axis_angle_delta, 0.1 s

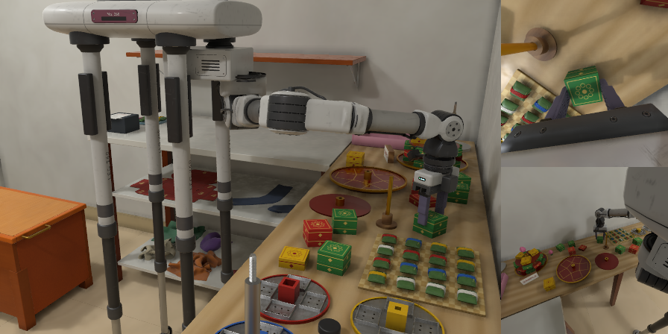R 767 -135 41, 0 0 -100, 62 79 0, 55. Base. Camera 654 -1218 479, -29 91 -30, 95 31 1

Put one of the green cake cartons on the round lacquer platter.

position: 0.0 0.0 0.2; gripper: 5.2
base: 0.0 0.0 0.0
